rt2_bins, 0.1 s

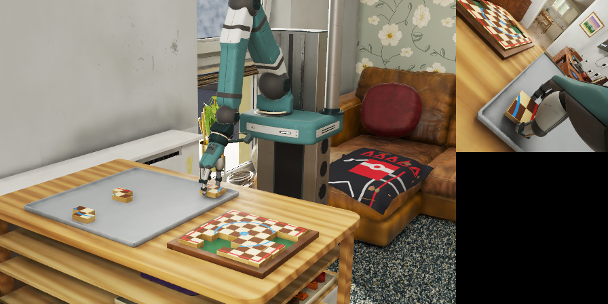R 463 20 30, 0 -2 -100, 100 4 0, 37, tips 15 10 124, 15 80 125, 7 43 71. Base. Camera 1786 1024 610, -79 -56 -27, -58 82 0

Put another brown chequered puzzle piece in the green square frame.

0 128 129 143 130 129 126 197 128 128 128 128 127 128 128 128 128 128 128 128
